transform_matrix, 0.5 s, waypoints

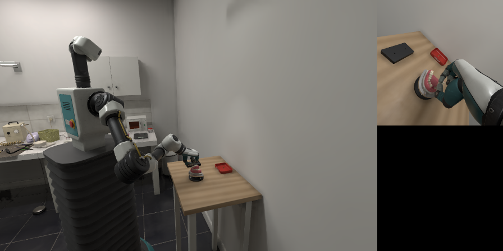R 348 -409 949, 14 -9 -99, 88 -44 17, 0, tips 17 37 106, 19 53 107, 6 45 65, -10 42 58, -22 41 53. Base. Camera -430 -959 1441, 78 58 -25, 59 -81 -2
matrix: 0.446 0.883 0.143 0.348 0.895 -0.437 -0.093 -0.409 -0.020 0.170 -0.985 0.949; gripper: 0.000; thumb: 0.017 0.037 0.106; index: 0.019 0.053 0.107; middle: 0.006 0.045 0.065; ring: -0.010 0.042 0.058; little: -0.022 0.041 0.053
base: 0.000 0.000 0.000

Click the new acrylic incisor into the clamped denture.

matrix: 0.450 0.878 0.164 0.347 0.893 -0.442 -0.084 -0.410 -0.001 0.185 -0.983 0.946; thumb: 0.018 0.041 0.104; index: 0.019 0.050 0.106
